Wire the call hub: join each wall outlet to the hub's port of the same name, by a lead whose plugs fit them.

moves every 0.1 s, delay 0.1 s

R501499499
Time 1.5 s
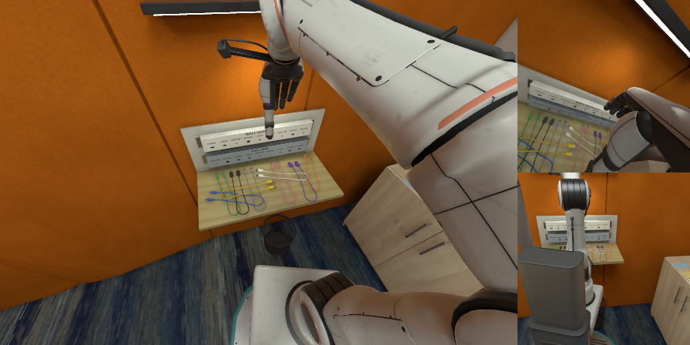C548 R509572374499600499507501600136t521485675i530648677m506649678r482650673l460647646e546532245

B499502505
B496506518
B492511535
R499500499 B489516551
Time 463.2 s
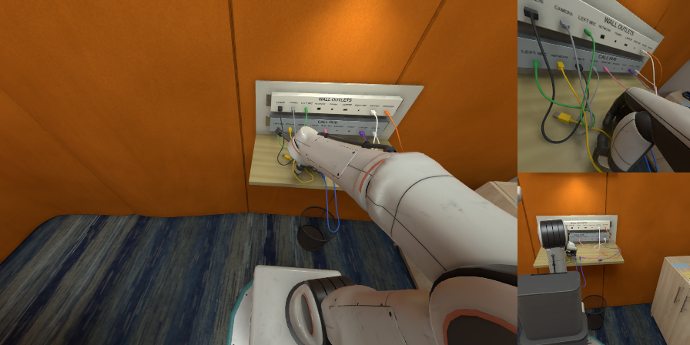C548 R550634377490598518580497560007t525546654i525587656m509561605r486557594l470556584e542532246

Rt500502500i500498500
R501502501m500501500
R501505502
R501506503t500502499i500498499
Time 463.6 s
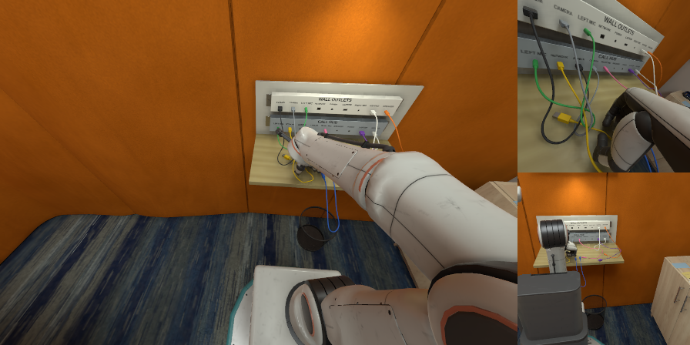C548 R550634377490598519580497560005t525548654i525586656m509562605r486557594l470556584e542532247

R501506504t500505498i501495498m500500496r500501496l500500497
Rt500500501i500499500m500500501r500501500l500500501
Rt500502500i500497499m500500499r500500499l500500499
Rt500497503i500502501m500500503r500500502l501500502
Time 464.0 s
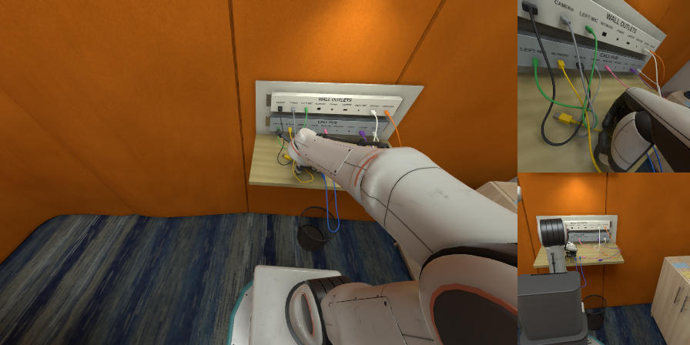C548 R550636379490598519580497560000t525551653i526583656m509562604r486557592l470556584e542531249

Rt500502502i501496501
Ri500497501
Rt500503501i500496500
Rt500503501i500495500
hold
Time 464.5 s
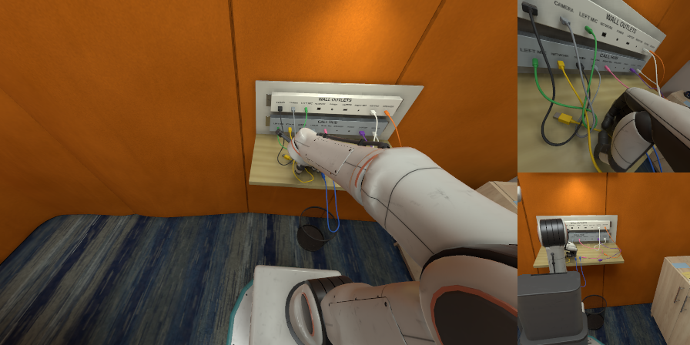C548 R550636379489598519580497560000t525552654i526580657m509562606r486557594l470556585e542531249

Rt499503501i500495500
Rt499503501i500495500
Ri501495499
Rt500504500i501495499
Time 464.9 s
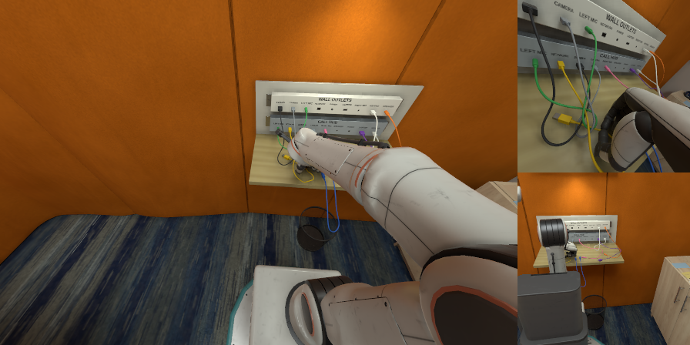C548 R550636379490598519580497560000t525555654i526576657m509561606r486557594l470556585e542531249

Rt500501499i501497498m499500499
Rt500505498i501494497m500500496r500500497l500500497
Rt500508496i501491495m500499495r500500496l500500496
Rt500509496m500500495r500500496l501500496
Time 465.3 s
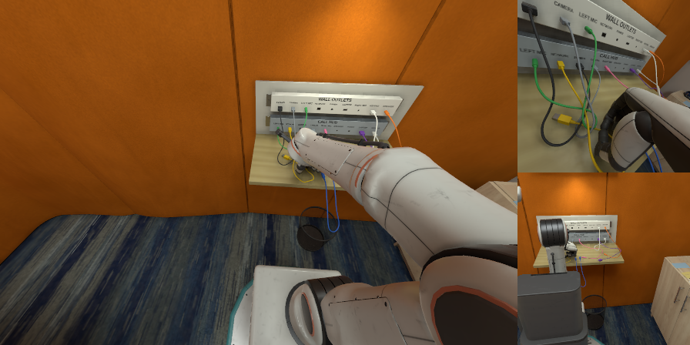C548 R550636379490598519580497560000t525555654i527574657m509562603r486557592l470556583e542531249

Rm500500495r500500496l501501496
Ri502492495m500500495r500500496
Rm500500496r500501496l501501497
Rm500500496r500501496l500501497
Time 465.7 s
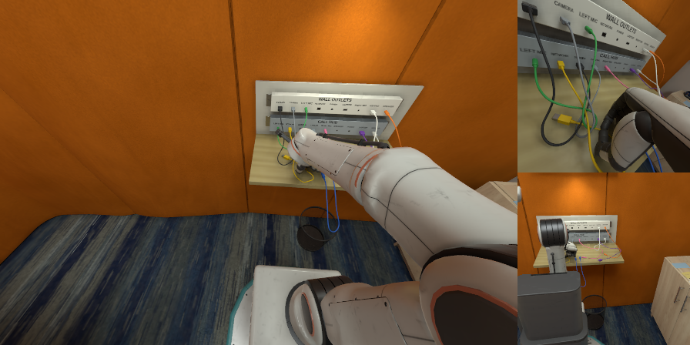C548 R550636379490598519580497560000t525556654i527573656m509561596r486557587l470557578e542531249

Rm500500496r499501496l500501497
Rm500500496r499501496l500501497
Rt500507497i501494496m500500499r499500499l500500499
R501501500t499501499i499501498m500500505r500499503l501498503
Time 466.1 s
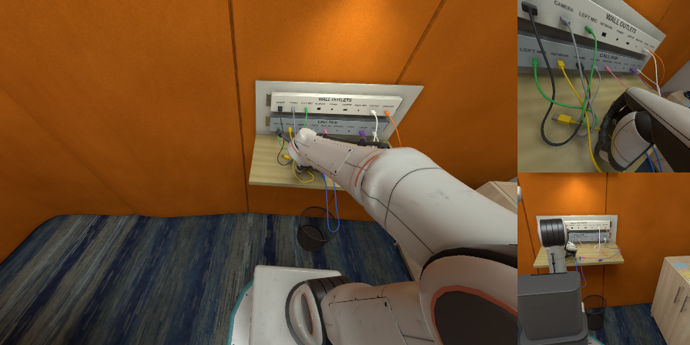C548 R550636379490598519580497560000t526556654i527573656m509562592r486558582l470558574e542531249

R501499500t499495501i499508500m500500512r500499505l501498505
R501498500t499492501i498510500m499500512r500499510l500499504
R501498501498500500500t499492501i498509501r500500508l500499507
R501498503493500500500i499504501r500501505
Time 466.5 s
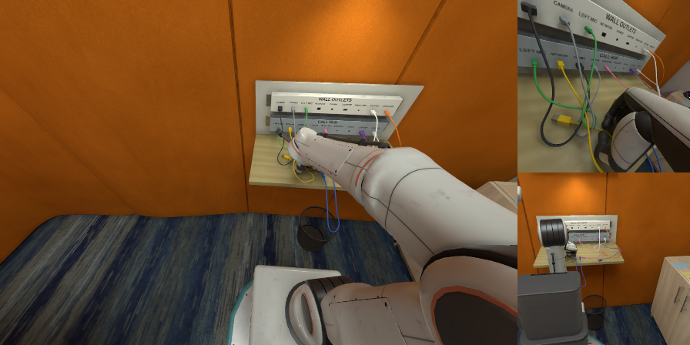C548 R550636379490598518580497560000t525552654i526581656m509561603r486557588l470556579e542531249

R500501503492500500500t500499500r500501502l501500502
R500504501r500500501l501500501
R500504500
hold
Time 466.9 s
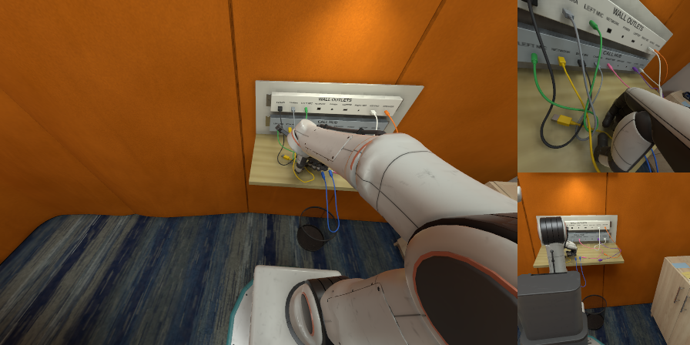C548 R550636379490599510580502560004t524548654i525584656m509561605r486557594l470555584e542531253

Rt500501501
R500503499t500504501i500496501
hold
Rt500504500i500495500
Rt500503500i500495500
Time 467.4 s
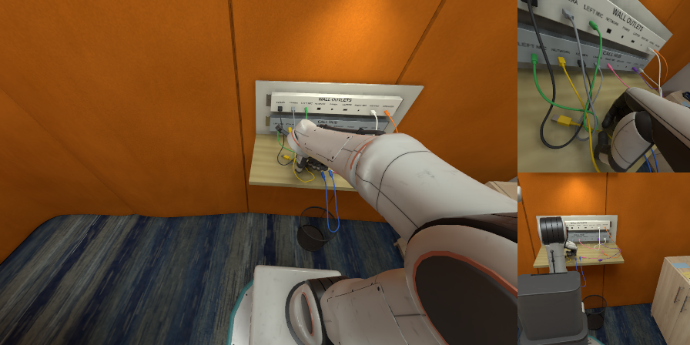C548 R550636380490599511580502560000t524552654i526582657m509561605r486557594l470555584e542531254

Rt500503500
Rt500503501i501496501m500501501
Rt500503501i501496501
Rt500503500i500496500
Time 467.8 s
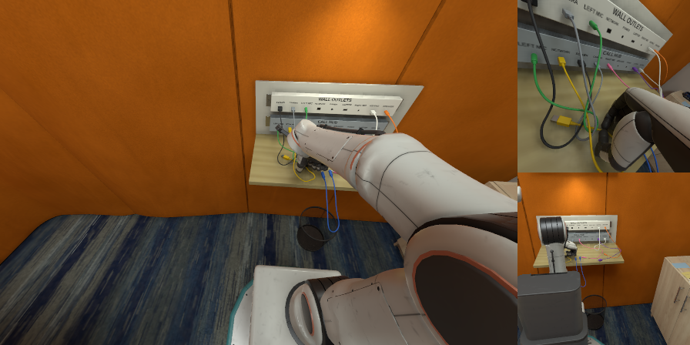C548 R550636380490599511580502560000t525555654i527577657m509561605r486557594l470555584e542531254

Rt500504500i500495500
Ri500495499
Rt500500499i500499499
Rt500504498i501495498m500500498r500500498l500501499
Rt501507496i502492496m500499495r500500496l501500496
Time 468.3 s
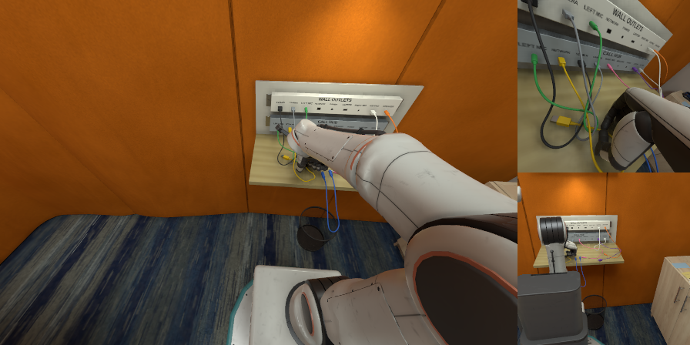C548 R550636380490599511580502560000t525556654i526576657m509562605r486557594l470555584e542531254

Rt501510496i502490495r500500496l501501496
Rm500500495r500500496l501501496
Rm500500495r500500496l501501496
Rm500500496r500500496
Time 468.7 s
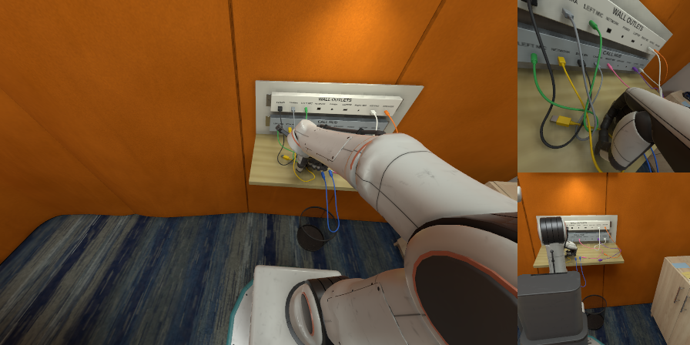C548 R550636379490599511580502560000t525557654i527575656m509561599r486557589l470557579e542531254

Rm500500496r500501496l500501497
Rm500500496r500501496l500501497
Rm500500496r499501496l500501497
Rm500501496r499501497l500501497
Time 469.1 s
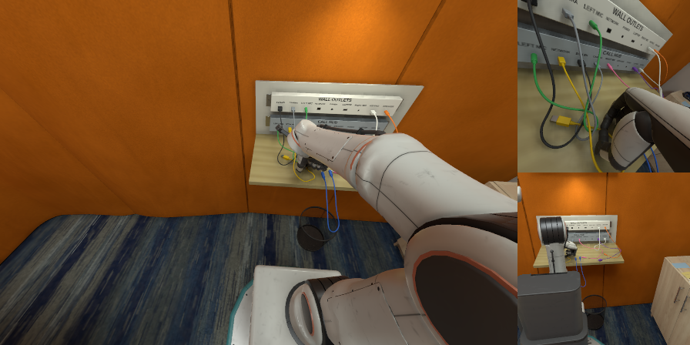C548 R550636379490599511580502560000t525557654i527575656m509561593r486558583l470558575e542531254

R500501498r499501497
R501498498m500502498r500502498l500501499
R501495497
R501492498m500501499r500502499
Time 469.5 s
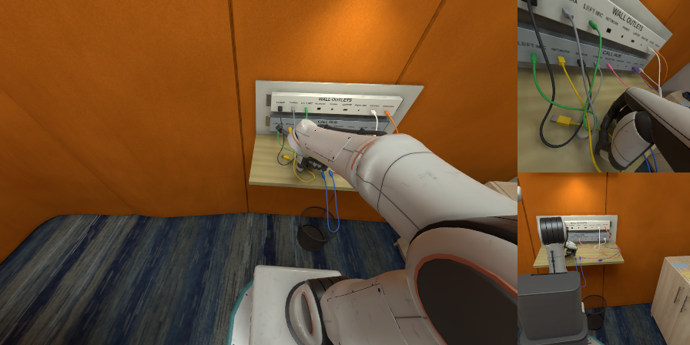C548 R551635379490599510580502560000t525557654i527575657m509563590r486559580l469559572e542531253

R501493498t500506497i501494497r499502499
Rt500503498i500496498
hold
Rm500500501
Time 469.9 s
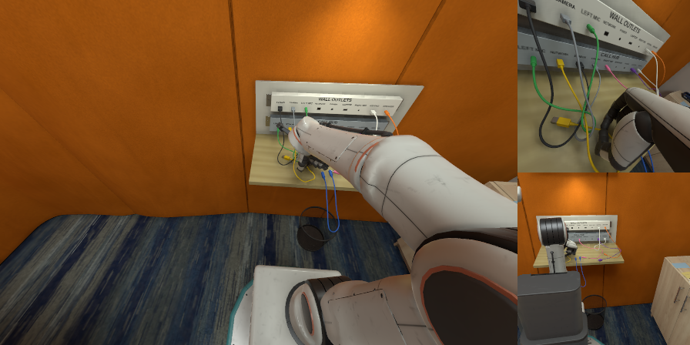C548 R551633378490599511580502560000t525556654i527575657m509564589r485561579l469559572e542531251

Rr500500501
R501499497500501500500
R503499492502503501500l500500501
R505498489503504501500
R506498488503504501500
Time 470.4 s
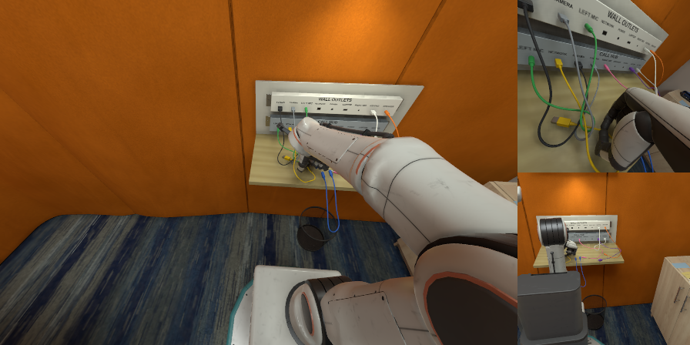C548 R551633377489599512581502558000t525556654i526575657m509564590r486561580l469559573e542531249

R505498488503505502500
R505498488503505502500
R505498488503504501500
R505499488503504501500
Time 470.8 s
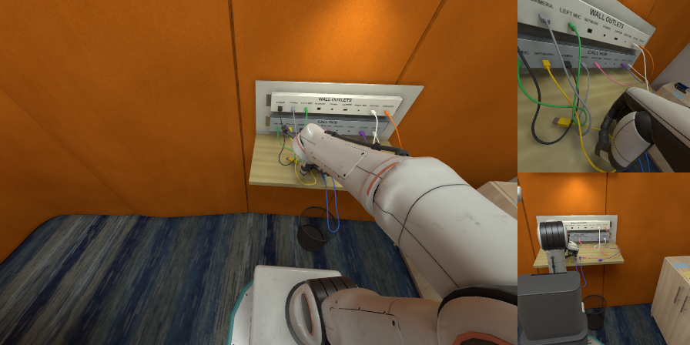C548 R553632372488598518585501553000t525556654i526575657m509564590r486561581l468559573e542532243

R504499491502504501500
hold
hold
hold
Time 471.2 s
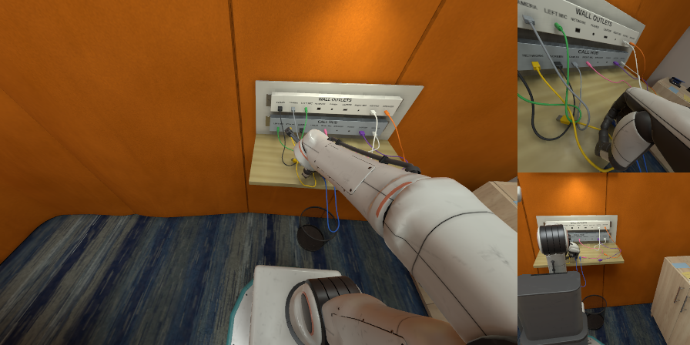C548 R555632369488597522588500548000t525556654i526575657m509564590r486561581l468559573e543533238

hold
hold
R500499493501503500500
R500498487501505501500
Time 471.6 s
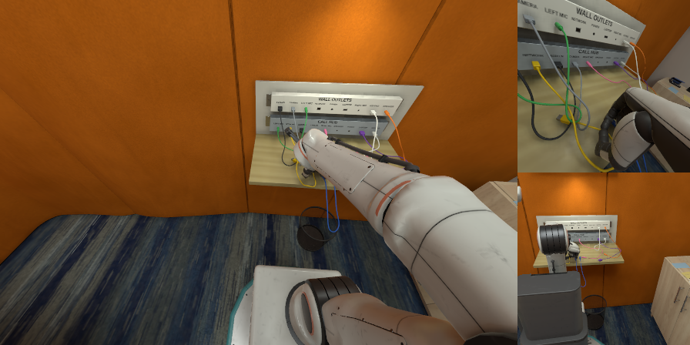C548 R555632369488597521588500548000t525556654i526575657m509564590r486561581l468559573e543533238

R500498484502506501500
R500499485502506501500t500505498i501495498r500500499
R500498486501506501500t500504498i501496498
R500498486501506501500
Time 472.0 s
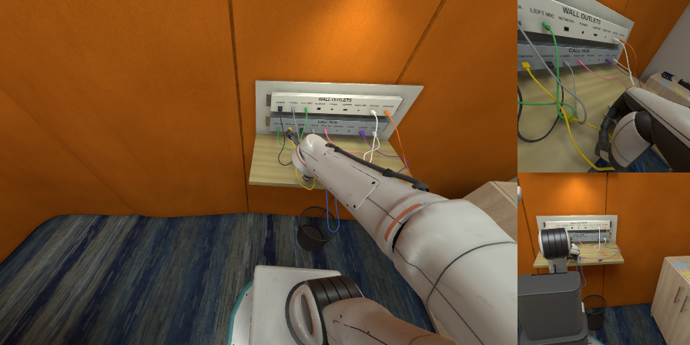C548 R555631364489596525591500541000t525556654i526575657m509564590r486561581l468559573e544535232

R500498485501507500500t500505498
R500499485501507500500t500504498
R499499486501506501500
R500499487501505501500t501505497i501495497l501500499
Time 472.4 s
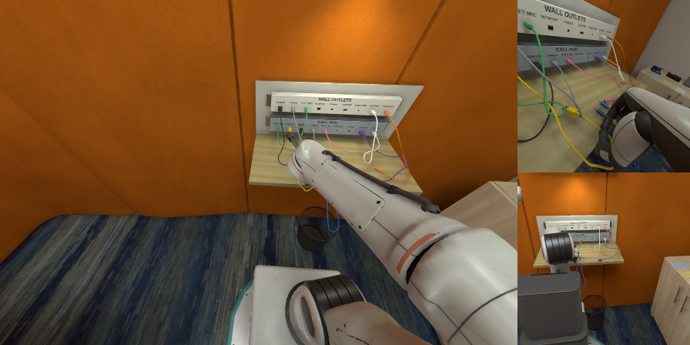C548 R554630357491595529595500531000t525557654i527575657m509564590r486561580l468559573e547537227

R500499492500503501500t500504498i500496498
Rl501500500
R500500500
Ri501496498
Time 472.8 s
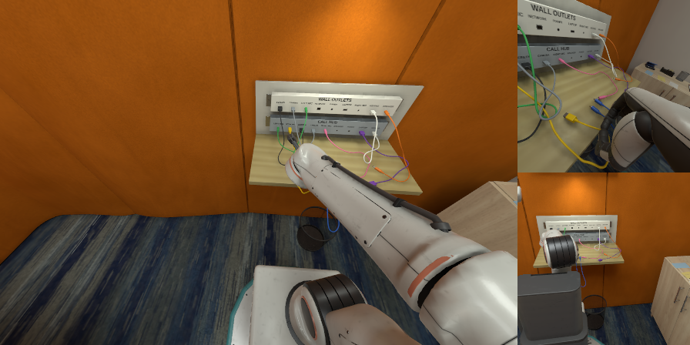C548 R554630353491595530597500526000t525556654i526575657m509564590r486561580l469559572e548538224

hold
hold
hold
hold
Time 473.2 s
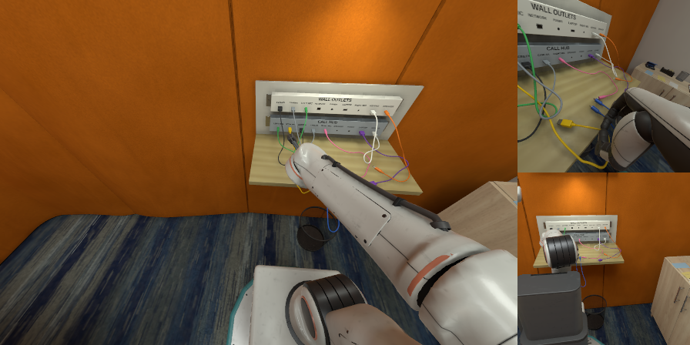C548 R554630353491595530597501526000t525556654i527575657m509564590r486561580l469559573e548538224

hold
hold
R502489503498507499500
R504479507495514499500
R504479512494517499500t500505498
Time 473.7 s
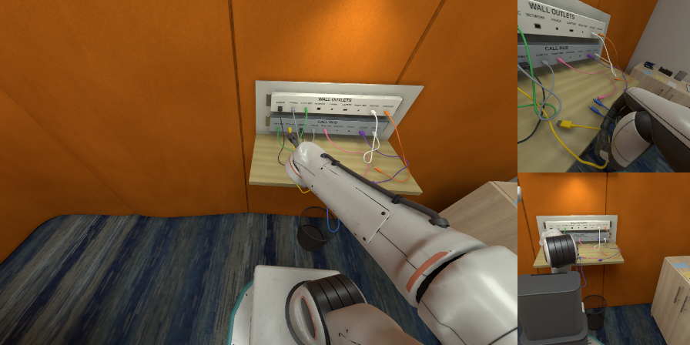C548 R555628354493595529598500522000t525556654i527575657m509564590r486561580l469559573e548537226

R506486515494518499500t500506498i501495497
R508492518495518499500t500507497i501494497m500500499
R509497520496518499500i501493497
R509499520496518499500t501508496i501492496
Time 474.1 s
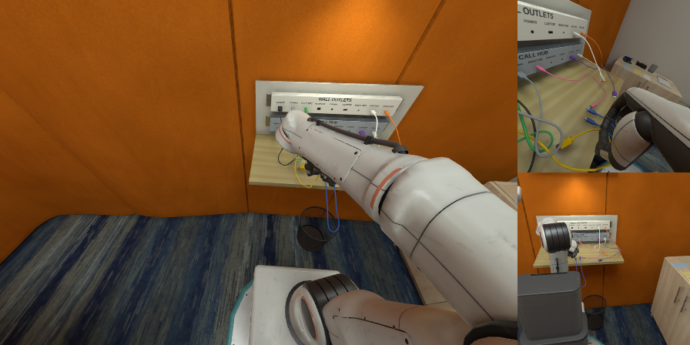C548 R557622359501598522600500496000t525557654i527575657m509564590r486561580l469559573e545532243

R509499520496518499500t501509496i502491495
R509499520496518499500i502491495r500501499
R508501520497517500500l500500499
R507507517498512500500
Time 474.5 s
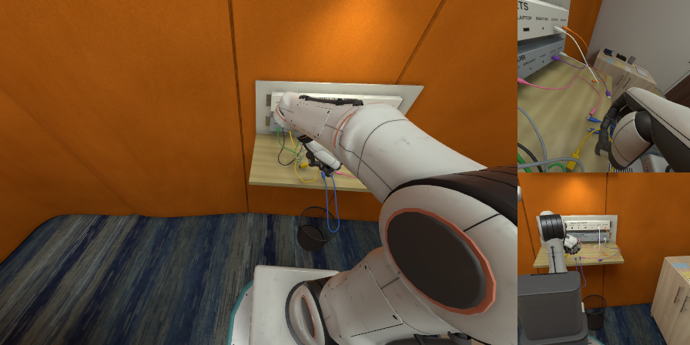C548 R561621367507599514595498469000t525557655i527575657m509564589r486561580l469559573e540531265

R506513513499506499500
R503515506
R500514499
R498513493
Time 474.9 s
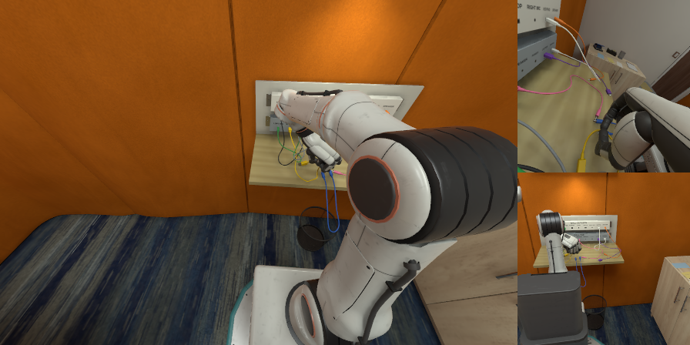C548 R564626373509599510591496458000t525557655i527575657m509564589r486561579l468559572e538533277

R498512491t500506497i500493496
R498510491t500504498i500496498
R498508492l501500501
R499504496m500500501r500500501
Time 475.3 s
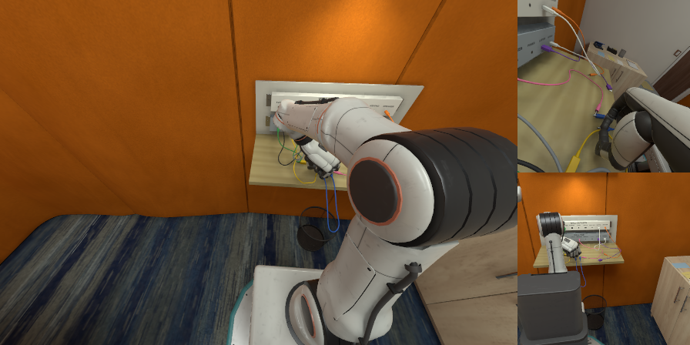C548 R563632370509599511591496458000t524557655i526575657m509564589r486561579l468559572e538533276

hold
hold
hold
hold
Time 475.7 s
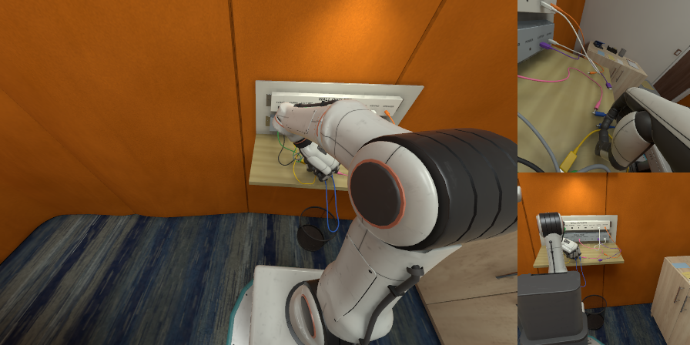C548 R563633369509599511591496458000t524557655i526575657m509564590r486561580l469559573e538533276

hold
hold
R499498494499494500500
R498497489499488499500
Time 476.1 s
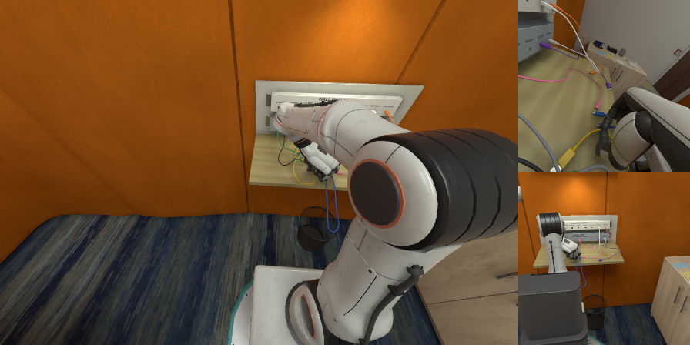C548 R563633369509599511591496458000t524557655i526575657m509564590r486561580l469559573e538533276

R497497486500485498500i501495498
R498499486500485498500t500506497i501494497
R498501486500484499500t501507497r499500499
R498501488500486500500i502493496
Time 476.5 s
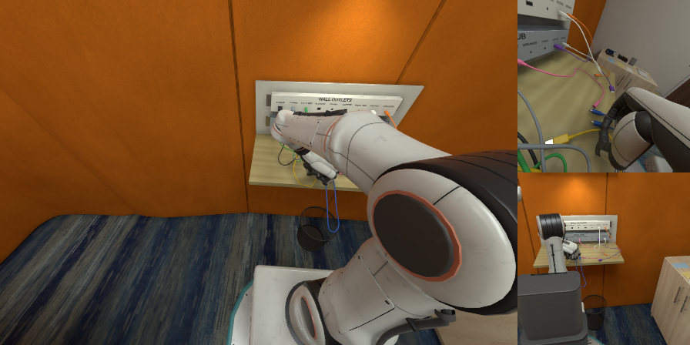C548 R561633364509599512597494478000t524557655i526575657m509564590r486561580l469559573e540531265

R499500492500492500500t501503497i501497497m500500503r500499502l501499502
R500500497t500497499i499504499m500500506r500498504l501499503
Rt499492500i498510500m500498512r500497511l501497510
Rt500492501i499510501m500499507r500497510
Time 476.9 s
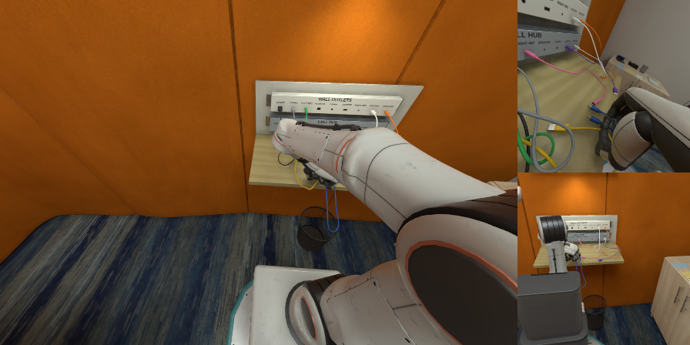C548 R561633361507599513599494491000t525557654i527575656m509563592r486560581l469559574e541531257

R500499499500500500500i499506500m500500504
Rt500498500i500501500m500500503r500500503l500500502
Rm500499505r500500502l501500502
Rm500500503
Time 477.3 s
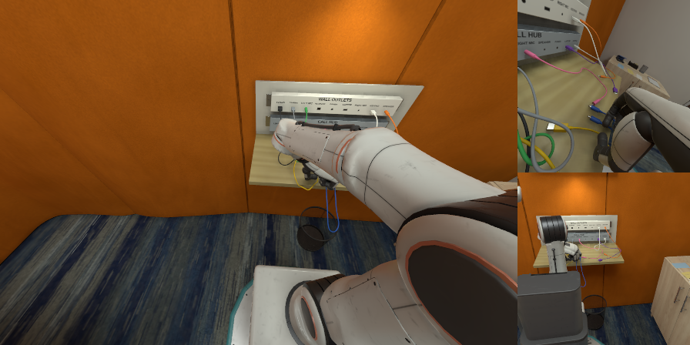C548 R561633361507599513599494491004t524548655i525585657m509562601r486557592l469556583e542531257

Rm500500502
hold
hold
R500494501500498500500
R500489503499496500500
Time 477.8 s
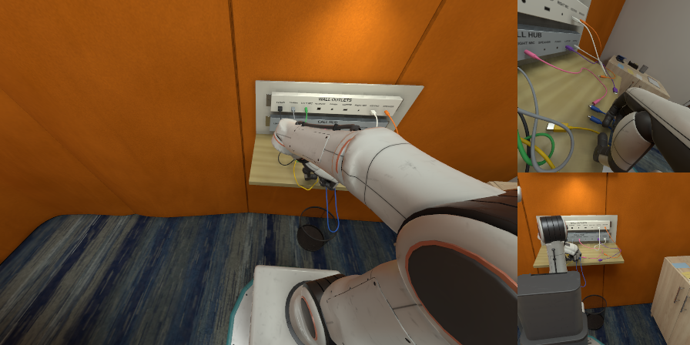C548 R561633361507599513599494491004t524548655i526585657m509561605r486557594l470556585e542531257

R500491507498491500500
R499497511497485500500
R498499512497482500500
R498499512497482501500
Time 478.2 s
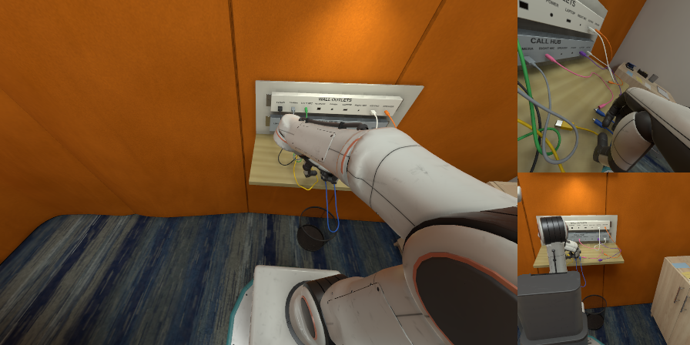C548 R560630364505599511599494509004t524548655i526585657m509561605r486557594l470556585e542531255

R498499513497483501500
R498499513497483500500
R498500513497482500500
R498499512498483501500
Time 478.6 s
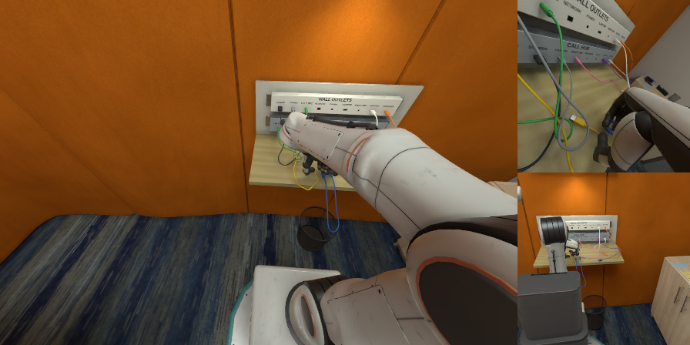C548 R559630370502600506594496535004t524548655i526585657m509561605r486557594l470556585e542531253

R499499507499490501500
R500499502
hold
hold
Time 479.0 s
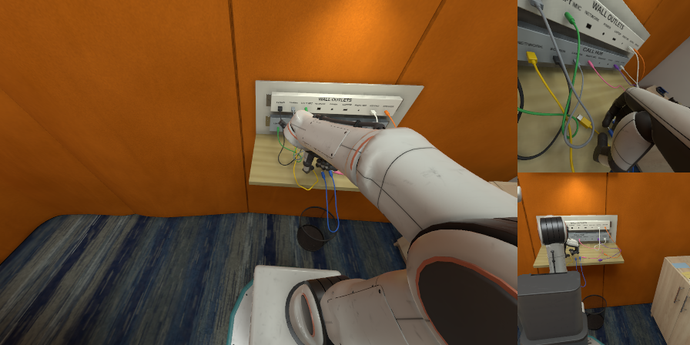C548 R558630373501600504588497547004t524548655i526585657m509561605r486557594l470556585e542531253

R498504506501504500500
R497509512500508500500
R497511512500507500500
R498510508500505500500
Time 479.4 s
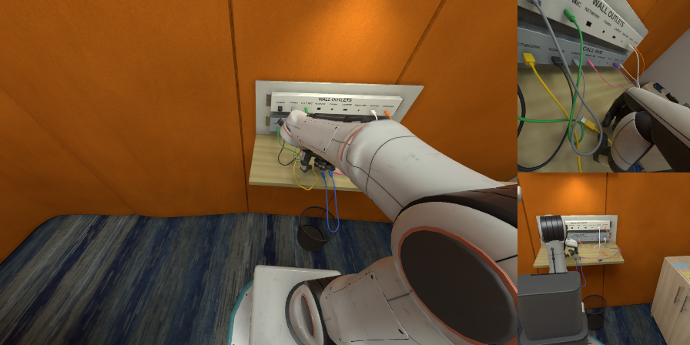C548 R557632376501600504592497540004t524548655i526585657m509561605r486557594l470556585e541531258

R499508503
R500507500
R501504499
hold
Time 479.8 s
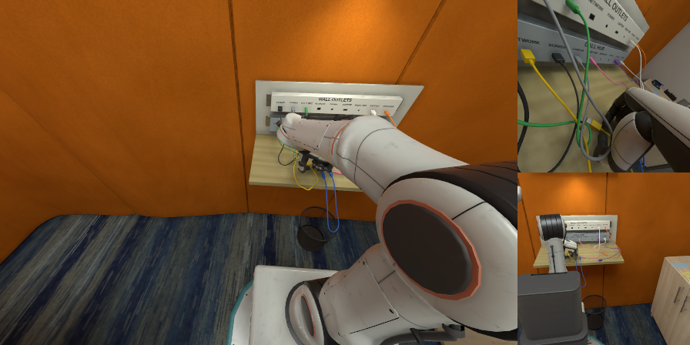C548 R557636378502600504593497537004t524548654i526585657m509561605r486557594l470556585e540531263

Rt500501500
Rt500503500i500497500
R500501499t500505500i500495500
hold
Rt500503500i500495500
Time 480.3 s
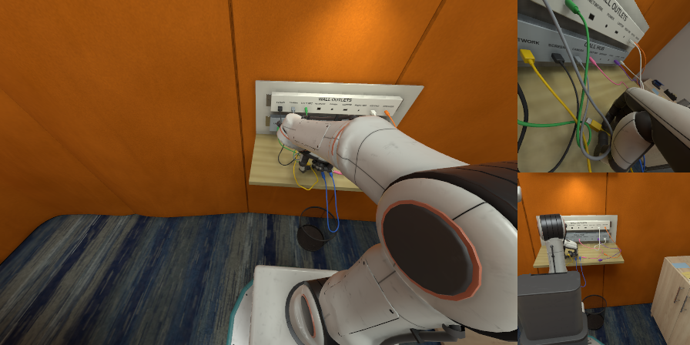C548 R557636378501600504593497537000t524552654i526581656m509561605r486557594l470556585e540531263

Rt500503500i500496500
Ri500496500
Rt500503500i500496500
Rt500502499i500497499m499501499r500500499l500500499
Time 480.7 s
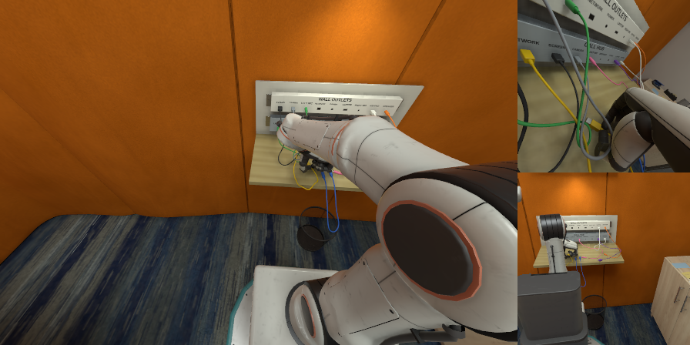C548 R557636378501600504593497537000t524554655i526577657m509561605r486557594l470556585e540531263

Rt501506497i501494497m500500496r500500496l500500496
Rt501509495i502491495m500500495l501500496
Rm500500495r500500496l501501496
Rt501507497i501494497m500500495r500500496l501501496
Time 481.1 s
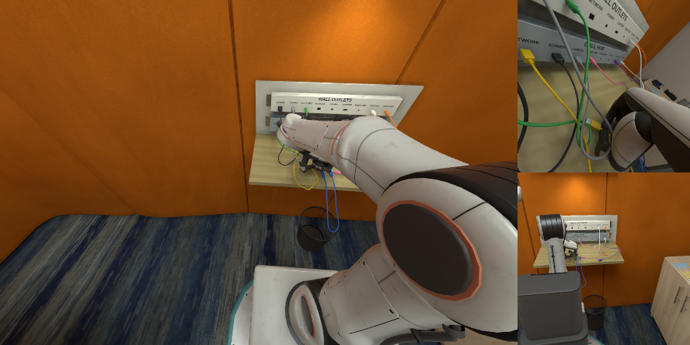C548 R557636378501600504593497537000t525555654i527576656m509562601r486557590l470556581e540531263

Rt500503499i500497499m500500496r500501496
Rm500501496r500501497l500501497
Rm500501499r500502498l500500499
hold
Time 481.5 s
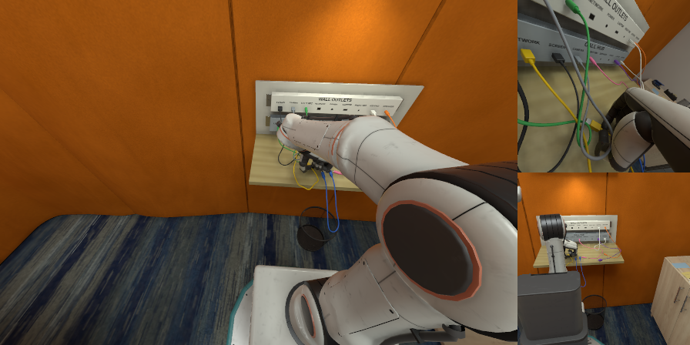C548 R557636378501600504593497537000t524555654i526576656m509562595r486558585l470558577e540531263

Rm500500502r500501501l500499501
R501500499
R501494498
R503488497500501500500
R506482497501504500500
R510480497502508501500
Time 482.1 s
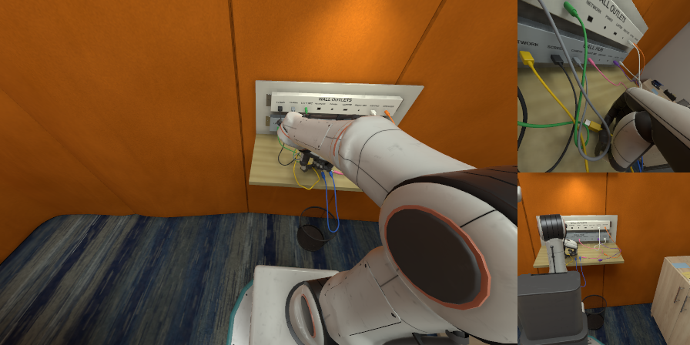C548 R557634377501600504593497537000t524555654i526576656m509562597r486559586l469557578e541531262

R513478497502511501500
R515475498502512500500
R516470502501512500500
R516467506500512500500
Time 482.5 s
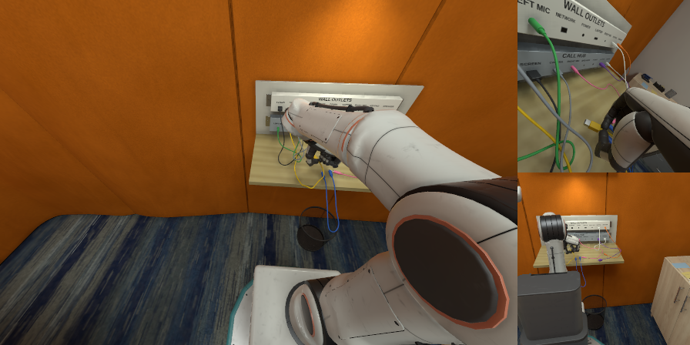C548 R562624376501600507597497523000t524555654i526576656m509562597r486559586l469557578e541531260

R514465511500512500500
R511464515502512500500
R507463522505513500500
R503464529507513500500
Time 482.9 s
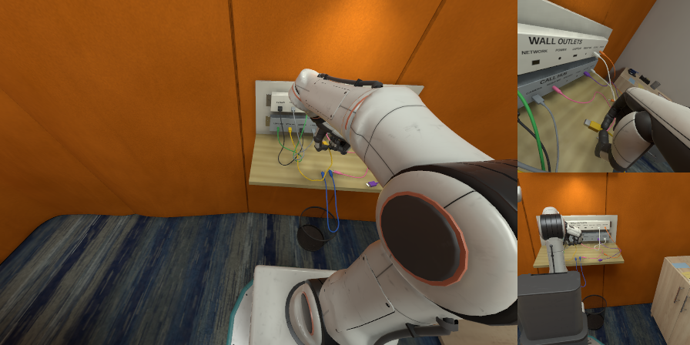C548 R568609381502600509600498505000t524555654i526576656m509562597r486559586l469557578e541531265

R496472535507510499500
R491481538506507499500
R489492533503504500500
R491499525
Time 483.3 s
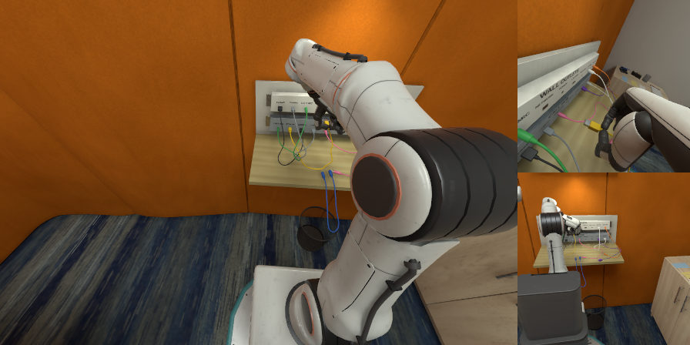C548 R568597393504598517599498490000t524555654i526576656m509562597r486559586l469557578e539533279

R495502513
hold
R500499499
hold
